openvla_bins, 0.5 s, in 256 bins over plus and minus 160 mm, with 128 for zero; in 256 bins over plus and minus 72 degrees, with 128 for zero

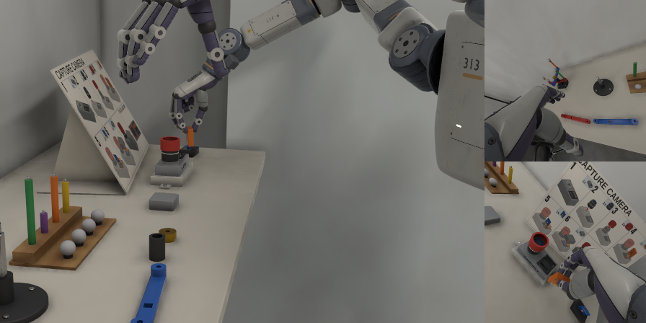R -128 -84 1535, -3 96 27, -98 2 -18, 7, tips 15 36 124, 25 57 125, 6 58 125, -9 40 58, -21 41 53. L -80 -111 755, -4 96 27, 90 -9 43, 96, tips 15 12 123, 21 -106 124, 4 -106 125, -13 -107 122, -28 -104 102. Camera 447, 4 -96 -27

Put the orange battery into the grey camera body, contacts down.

100 136 102 127 151 135 0 129 128 129 128 128 128 128 128 128 127 129 127 128 128 128 128 128 128 128 128 128 255 128 128 128 128 128 128 128 128 128 128 128 128 128 128 128
